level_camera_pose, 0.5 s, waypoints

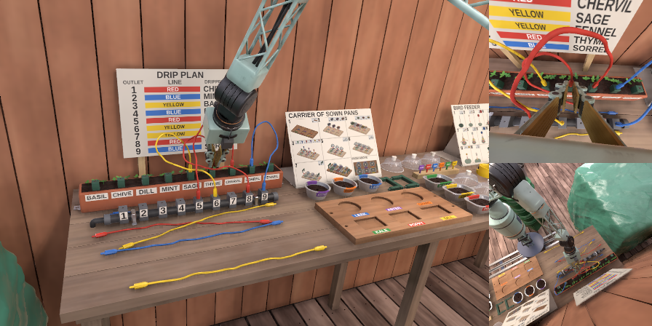R -76 457 1110, -19 79 58, 96 2 28, 11. Base. Camera 602, 2 38 92, 100 -6 0
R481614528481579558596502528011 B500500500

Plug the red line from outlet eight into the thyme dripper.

R480617529479577561596503528000
